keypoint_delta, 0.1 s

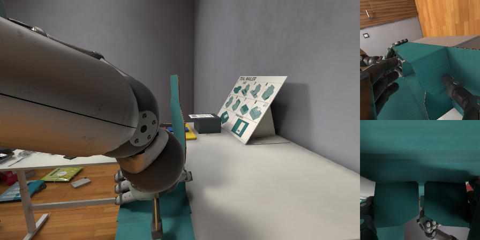R -60 238 406, -11 60 79, -98 7 -19, 126, tips 0 -78 143, 23 82 142, 0 81 142, -23 79 143. L -128 207 620, 13 42 -90, 28 85 44, 69, tips 0 45 145, 23 -42 147, 0 -42 147, -23 -42 147. Base. Camera 269, 0 22 98, 100 1 0

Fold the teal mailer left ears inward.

R499501501500499500501501498t500523507i500473508m500496502r500486505 L503500473500496497502504501t500500500i500500500m500500500r500500500 B500500500
